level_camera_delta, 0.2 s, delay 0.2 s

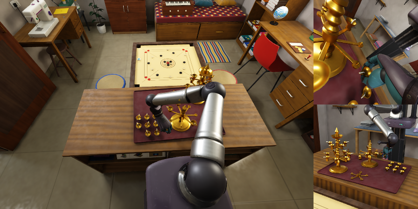R 63 855 407, 4 100 -5, 63 -6 -77, 12, tips 16 35 123, 24 63 125, 7 61 124, -10 43 56, -22 42 50. Base. Head -6 54. Camera 1710, 0 81 58, 100 0 0

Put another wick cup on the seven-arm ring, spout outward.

R546411493500545500488t501506498i499497499m499498499r500500500l500500500 B500500500 E500500
